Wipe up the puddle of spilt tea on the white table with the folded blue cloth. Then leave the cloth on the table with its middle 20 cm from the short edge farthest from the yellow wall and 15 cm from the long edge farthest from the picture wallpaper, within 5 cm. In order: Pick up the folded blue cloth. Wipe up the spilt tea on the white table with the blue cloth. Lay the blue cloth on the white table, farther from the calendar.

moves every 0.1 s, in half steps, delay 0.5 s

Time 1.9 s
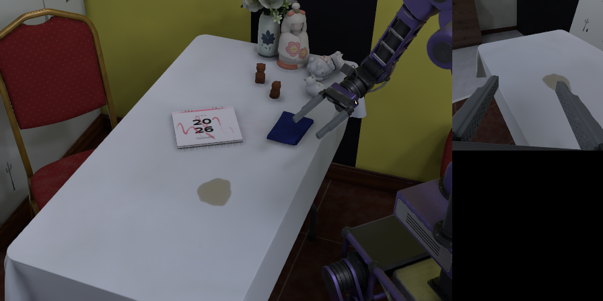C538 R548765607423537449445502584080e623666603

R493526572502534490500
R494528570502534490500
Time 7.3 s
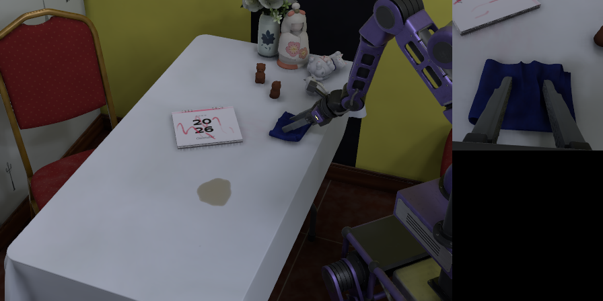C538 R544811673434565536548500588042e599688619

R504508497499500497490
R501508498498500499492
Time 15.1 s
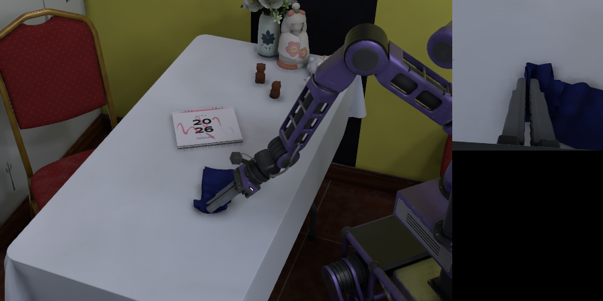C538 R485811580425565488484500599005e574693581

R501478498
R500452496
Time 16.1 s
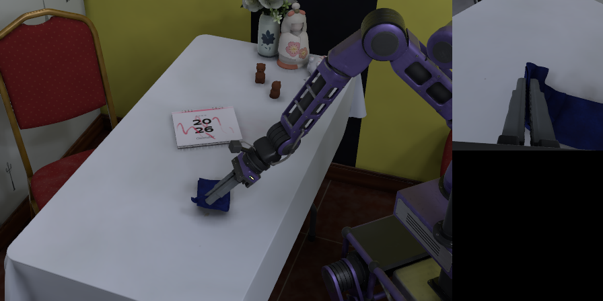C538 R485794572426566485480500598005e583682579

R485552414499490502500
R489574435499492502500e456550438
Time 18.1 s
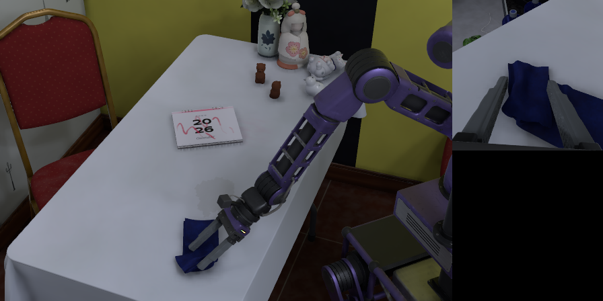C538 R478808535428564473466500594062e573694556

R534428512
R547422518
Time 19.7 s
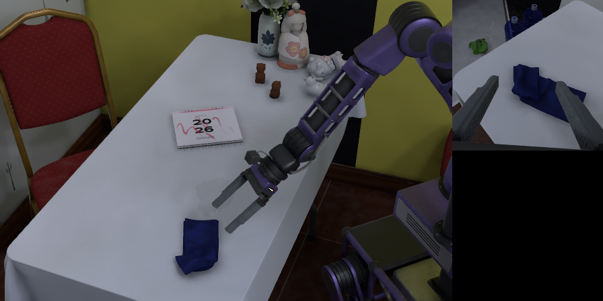C538 R494781540428564473466500594080e594671563

hold
hold
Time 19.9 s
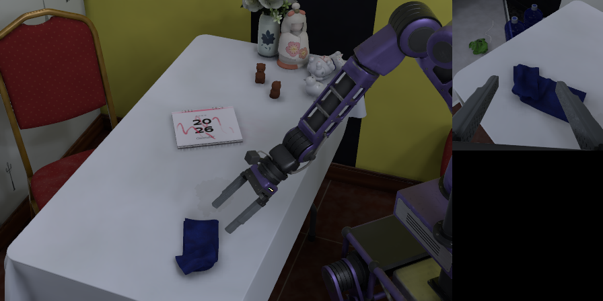C538 R494781540428564473466500594080e594671563

hold
hold
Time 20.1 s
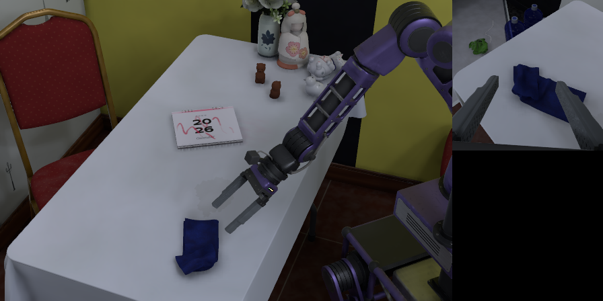C538 R494781540428564473466500594080e594671563

hold
hold
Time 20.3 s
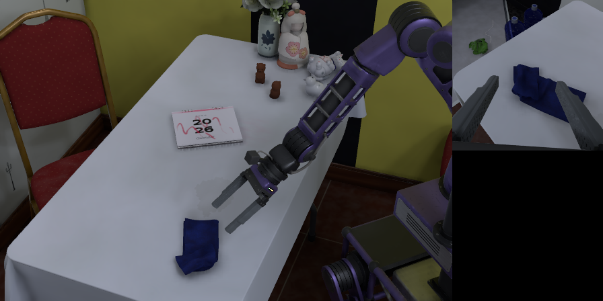C538 R494781540428564473466500594080e594671563

hold
hold
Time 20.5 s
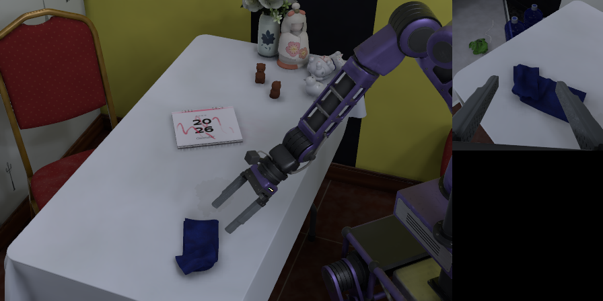C538 R494781540428564473466500594080e594671563

hold
hold
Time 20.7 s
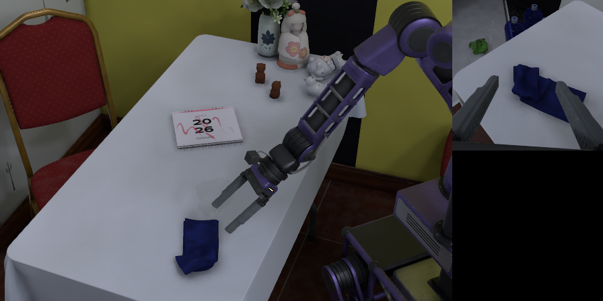C538 R494781540428564473466500594080e594671563

done
